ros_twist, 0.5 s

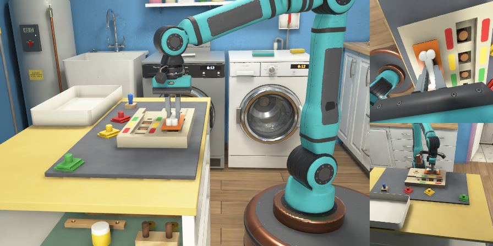R 542 193 74, 0 0 -100, 100 -4 0, 15. Camera 434 1238 385, 7 -95 -30, -100 -6 -3

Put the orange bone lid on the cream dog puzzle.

twist: {linear: {x: 0.001, y: -0.002, z: -0.016}, angular: {x: 0.00, y: 0.00, z: 0.00}}
gripper: {position: 0.000}
